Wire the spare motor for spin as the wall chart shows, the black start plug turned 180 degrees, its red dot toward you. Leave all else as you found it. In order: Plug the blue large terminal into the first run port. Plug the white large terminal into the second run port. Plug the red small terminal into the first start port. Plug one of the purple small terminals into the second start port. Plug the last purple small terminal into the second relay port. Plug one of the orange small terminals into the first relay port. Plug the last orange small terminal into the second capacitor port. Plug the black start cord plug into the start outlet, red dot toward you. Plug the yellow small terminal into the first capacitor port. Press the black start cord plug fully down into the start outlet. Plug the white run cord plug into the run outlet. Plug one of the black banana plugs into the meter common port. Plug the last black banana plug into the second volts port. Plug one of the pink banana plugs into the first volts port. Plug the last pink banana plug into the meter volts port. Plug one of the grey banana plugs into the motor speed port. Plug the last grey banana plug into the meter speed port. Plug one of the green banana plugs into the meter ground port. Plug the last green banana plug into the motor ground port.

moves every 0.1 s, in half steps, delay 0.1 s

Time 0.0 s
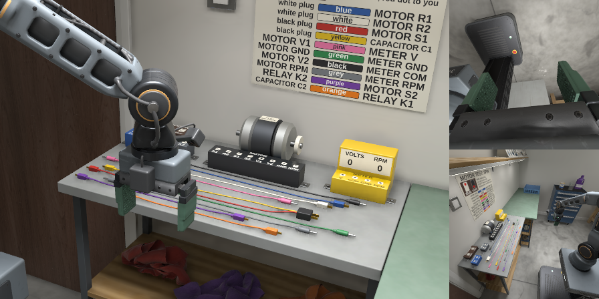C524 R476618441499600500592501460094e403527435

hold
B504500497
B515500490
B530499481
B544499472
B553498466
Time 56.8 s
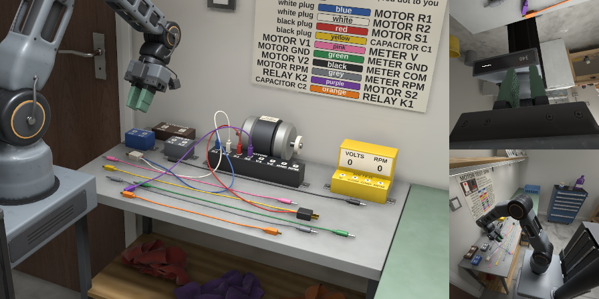C524 R449624576472582450587500451019e421536545

R513530498488514507500 B500500500
R526562495477528516500
R541586493468540526500
R545594490464544529500
R531608486472536525500
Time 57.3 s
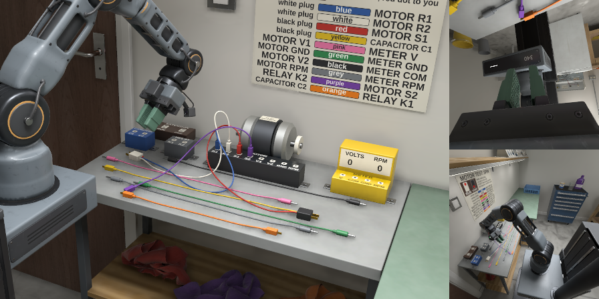C524 R456637575450567445574500433019e433547554

R511616484482524520500
R491596481493514510500
R483566480
R487534488
R495512496500500500500
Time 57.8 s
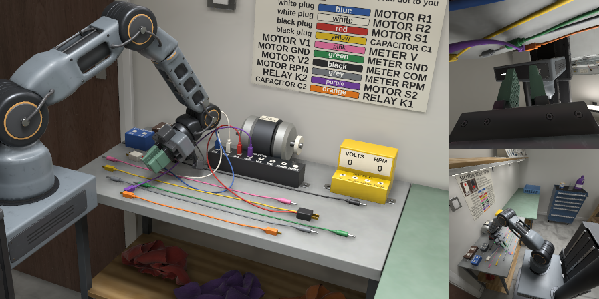C524 R456661571433553448562500421019e449569561

hold
R500498500
R496500499501502498503
R481506488500514500500
R464514475500526500500
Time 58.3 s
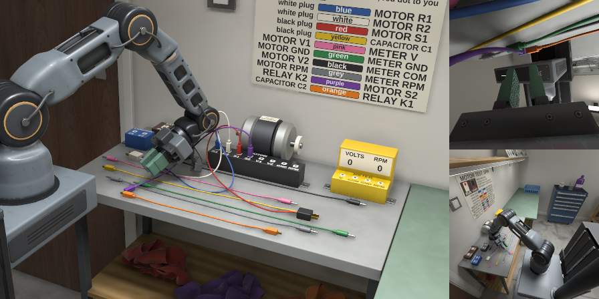C524 R455661570433553449560500420019e449569561

R454518466500534500500
R455520468500534500500
R468524480500522500500
R486528492
R496526499500502500500
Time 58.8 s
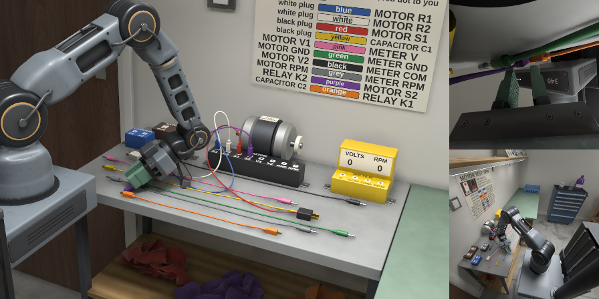C524 R445667563422553467539500408022e452566556

R500518500
R500510500
hold
hold
R500504500500500500478
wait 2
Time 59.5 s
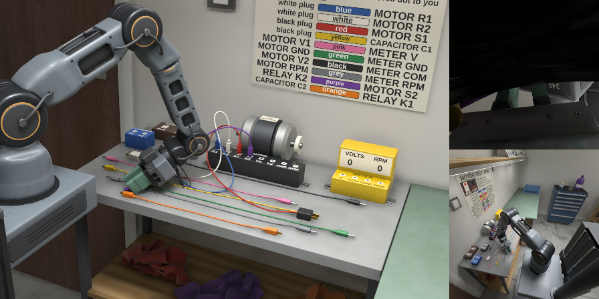C524 R445670563422553467539500408022e453569556

hold
hold
hold
hold
hold
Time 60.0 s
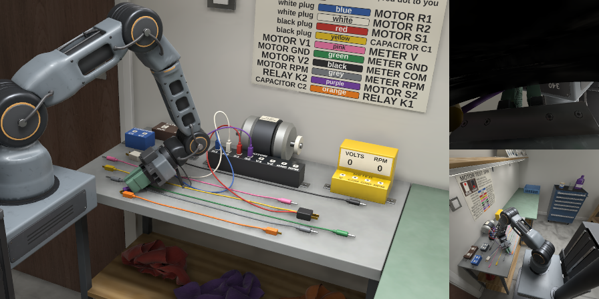C524 R445670563422553467539500408011e453569556

R505472504501500496500
R513436512502502494500
R513404529506508485500
R510392546510516474500
R505390562514522460500
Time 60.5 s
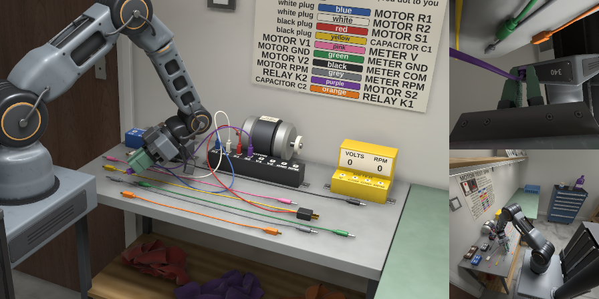C524 R447655568425561472535500406011e448559553

R502398573514526452500
R500422587512530443500
R503450599511534434500
R504480601509536432500
R507500600505536433500
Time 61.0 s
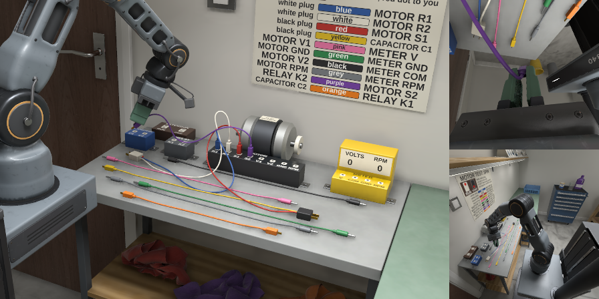C524 R448635593468595497505499400011e422535543

R506508593501532440500
R507510585497530445500
R509514577494528448500
R509516577490526447500
R512522582484528446500
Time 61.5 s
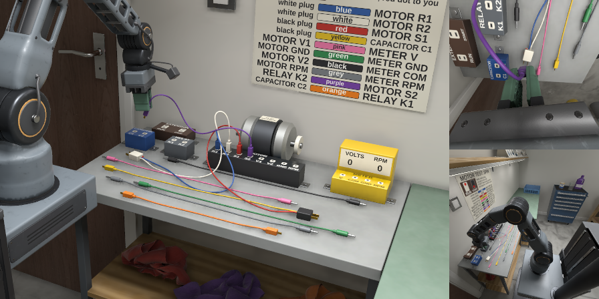C524 R450637613514599497479500402011e415537551

R518530582483530445500
R538554557486524454500
R558574521490516468500
R570564489494508486500
R570542474
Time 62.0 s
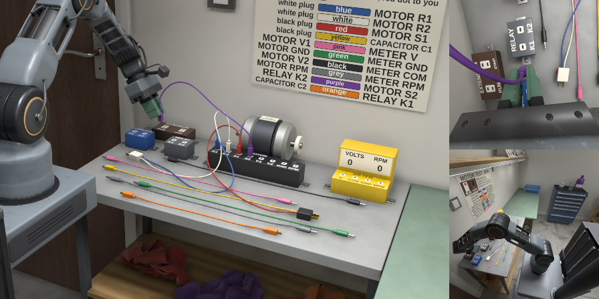C524 R459649627548585479459500409011e414554572

R563520470
R553510474
R532504484
hold
hold
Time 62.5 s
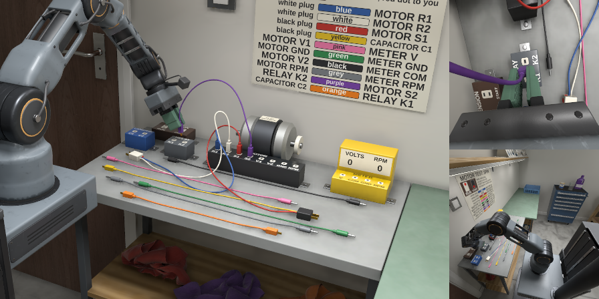C524 R472653621548585478459500409011e422557572

hold
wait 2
R510512493501500498500
R520522487
R515518490
hold
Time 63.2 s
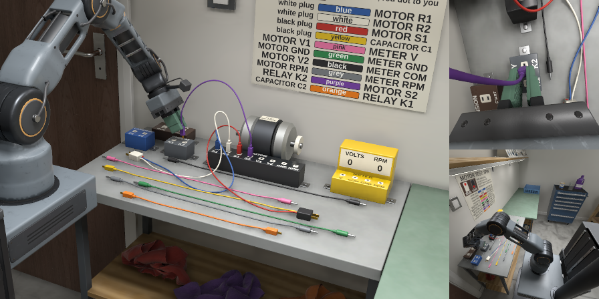C524 R475656620548585478459500409011e423559572

hold
hold
R502502501
R502504501
R500508500
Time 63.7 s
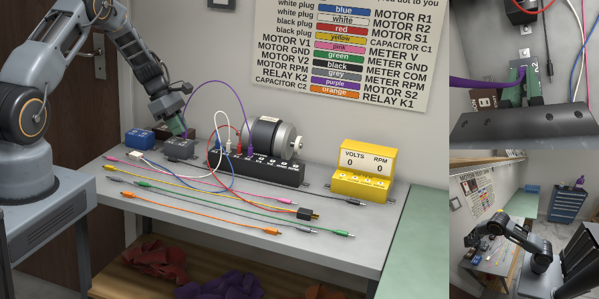C524 R475656620549585478459500409011e424559572

R500508500
R500508500
R500508500
hold
hold
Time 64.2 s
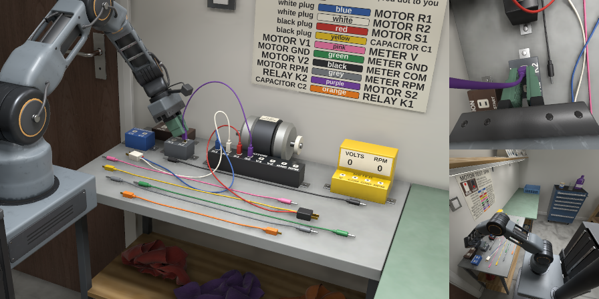C524 R475657620549584478459501409011e424560573

R500502500
R500496500
R502496499
hold
R502502499
R500506500
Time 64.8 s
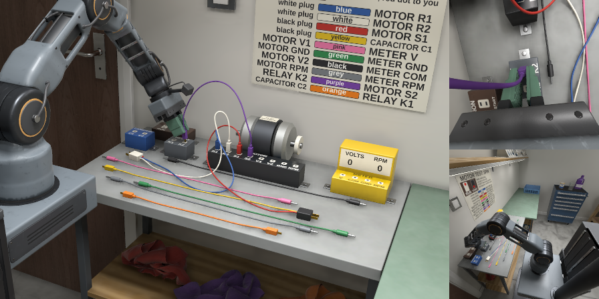C524 R475657620548585478459500409011e424559572

R500508500
R500508500
R500510500
hold
hold
R500502500
